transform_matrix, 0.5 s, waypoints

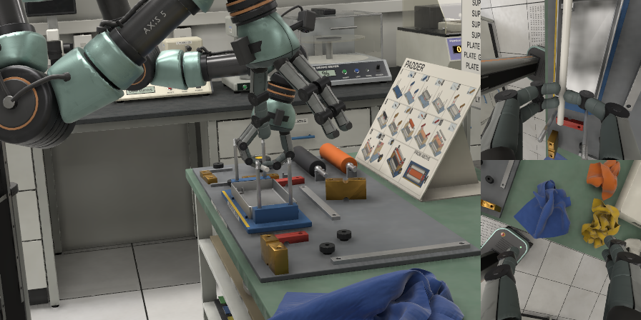R 489 -280 1136, 31 7 -95, 67 -72 17, 126, tips 0 -75 146, 12 74 147, -12 74 147. L 371 295 936, -31 -7 -95, 90 31 -31, 4, tips 0 12 130, 12 -9 130, -12 -9 130. Base. Camera 552 -1286 1332, -13 96 -23, 99 12 -5
right matrix: 0.672 0.674 0.306 0.489 0.692 -0.719 0.066 -0.280 0.265 0.168 -0.950 1.136; gripper: 0.126; thumb: 0.000 -0.075 0.146; index: 0.012 0.074 0.147; middle: -0.012 0.074 0.147
left matrix: -0.317 0.898 -0.306 0.371 0.948 0.309 -0.075 0.295 0.027 -0.314 -0.949 0.936; gripper: 0.004; thumb: 0.000 0.012 0.130; index: 0.012 -0.009 0.130; middle: -0.012 -0.009 0.130
base: 0.000 0.000 0.000

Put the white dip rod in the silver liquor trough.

right matrix: 0.672 0.674 0.306 0.489 0.692 -0.719 0.067 -0.280 0.265 0.167 -0.950 1.135
left matrix: -0.312 0.822 -0.476 0.351 0.950 0.284 -0.132 0.288 0.027 -0.493 -0.869 0.875; gripper: 0.000; thumb: 0.000 0.007 0.126; index: 0.012 -0.004 0.128; middle: -0.012 -0.003 0.127
